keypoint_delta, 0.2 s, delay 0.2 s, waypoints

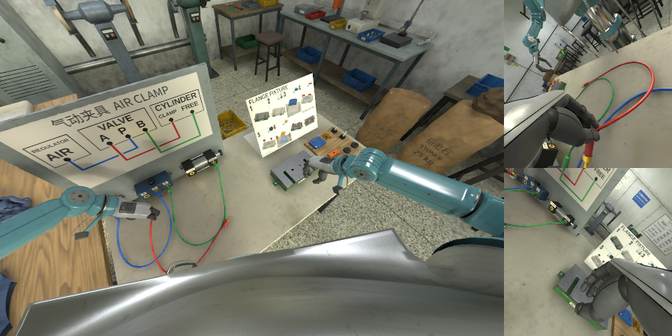R 228 552 331, 0 100 0, -58 0 82, 20, tips 15 29 124, 24 64 125, 6 65 125. L -373 621 206, -1 98 18, -100 0 -5, 0, tips 16 -37 126, 25 -53 126, 8 -50 127. Base. Camera 716, 0 83 56, 100 0 0

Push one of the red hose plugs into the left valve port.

R500500500497500504502500497t500500500i500500500m500500500 L474526521497499501506499500t501481493i498508497m498509496 B500500500
